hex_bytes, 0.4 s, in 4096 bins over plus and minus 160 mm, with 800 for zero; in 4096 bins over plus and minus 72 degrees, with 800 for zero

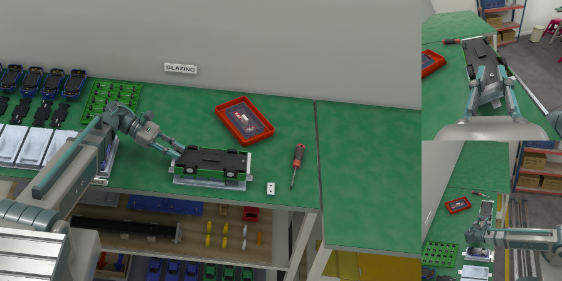R -36 1242 1065, 88 22 -41, -43 0 -91, 22. Base. Camera 1337, 4 74 67, 100 -5 0

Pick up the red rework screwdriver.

8AC7FE7D8800800800C53800800800
